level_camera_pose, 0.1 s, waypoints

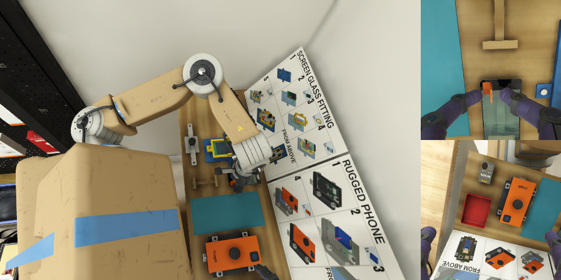R 186 489 -103, 0 100 0, -36 0 93, 126, tips 0 -74 146, 0 74 147. L 177 754 220, 0 100 0, -14 0 99, 20, tips 0 19 146, 0 -18 146. Base. Camera 792, 11 89 45, 99 -12 0
R547622224500600500464500593126t500500500i500500500 L544689305500600500486500599020t500500500i500500500 B500500500

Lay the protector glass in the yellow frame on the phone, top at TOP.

L544690305499600500486500599019t500497500i500503500
